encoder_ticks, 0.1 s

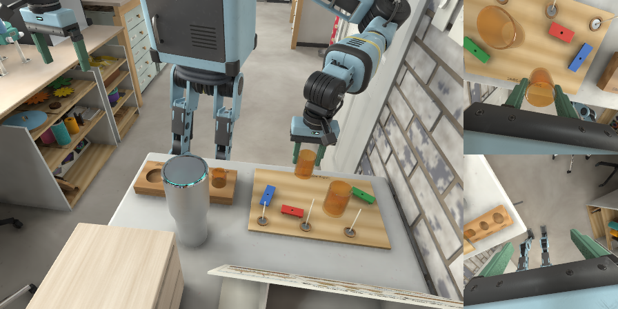R joints 97 38 -88 107 91 -92 70, 418 -155 330, 0 0 -100, 0 -100 0, 110. L joints 4 72 -21 109 65 -74 38, 305 466 112, 1 0 -100, 22 -98 1, 49. Torso joints 519. Base. Camera 915 471 620, -71 -26 -65, -35 94 2
3153,2478,1045,3270,3080,1003,2841,110,2098,2871,1810,3284,2786,1205,2477,49,519,0,0,2048

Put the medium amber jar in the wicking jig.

3152,2478,1045,3270,3080,1004,2841,110,2195,2792,1772,3324,2738,1097,2537,38,519,0,0,2048
